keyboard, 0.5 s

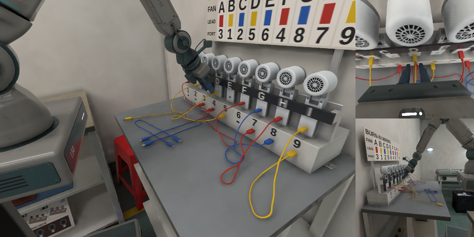R 108 236 691, 50 82 28, 49 0 -87, 22. Camera 1173, -3 46 88, 100 7 0

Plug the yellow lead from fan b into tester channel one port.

> a85 f4 w3 q32 z4
